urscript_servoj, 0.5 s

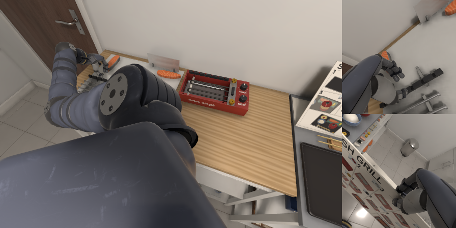R joints -4 124 7 125 93 -68 85, 416 -375 334, -16 14 -98, 73 -65 -21, 0, tips 15 39 124, 20 54 125, 4 50 126, -13 46 121, -27 50 109. L joints -52 30 92 62 76 -63 -43, -82 793 84, 2 2 -100, -61 -79 -3, 22, tips 15 -28 125, 23 -65 125, 6 -65 126, -10 -40 66, -22 -39 60. Torso joints 796. Base. Head 73 56. Camera 71 68 645, 17 53 -83, 95 -30 0
servoj([-0.0742, 2.1664, 0.1185, 2.1872, 1.6292, -1.1897, 1.4805]) # right
rq_move(255) # right
set_thumb([0.015, 0.039, 0.124]) # right
set_index([0.020, 0.054, 0.125]) # right
set_middle([0.004, 0.050, 0.126]) # right
set_ring([-0.013, 0.046, 0.121]) # right
set_little([-0.027, 0.050, 0.109]) # right
servoj([-0.9029, 0.5187, 1.6061, 1.0822, 1.3309, -1.0966, -0.7552]) # left
rq_move(196) # left
set_thumb([0.015, -0.028, 0.125]) # left
set_index([0.023, -0.065, 0.125]) # left
set_middle([0.006, -0.065, 0.126]) # left
set_ring([-0.010, -0.040, 0.066]) # left
set_little([-0.022, -0.039, 0.060]) # left
set_torso([0.796])
set_base([0.000, 0.000, 0.0000])
set_head([1.2655, 0.9780])

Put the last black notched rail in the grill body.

servoj([-0.0733, 2.1683, 0.1205, 2.1877, 1.6315, -1.1915, 1.4809]) # right
set_thumb([0.013, 0.055, 0.118]) # right
set_index([0.020, 0.044, 0.120]) # right
set_middle([0.004, 0.046, 0.124]) # right
set_ring([-0.012, 0.044, 0.120]) # right
set_little([-0.027, 0.049, 0.109]) # right
servoj([-0.9107, 0.5500, 1.6240, 0.9994, 1.3496, -1.0953, -0.8152]) # left
rq_move(197) # left
set_index([0.024, -0.065, 0.126]) # left
set_little([-0.021, -0.039, 0.060]) # left
set_base([0.000, 0.000, -0.0001])
set_head([1.2645, 0.9777])
